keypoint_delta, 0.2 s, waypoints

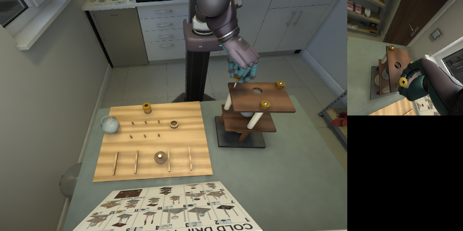R 195 355 401, 3 100 1, 79 -2 -61, 19, tips 15 28 124, 23 64 125, 6 61 125, -10 43 56, -22 42 51. Base. Camera 662, -4 82 58, 100 5 0

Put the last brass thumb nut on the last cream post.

R500507500512500491489501509t501514496i499494498m500492497r500500500l500500500 B500500500
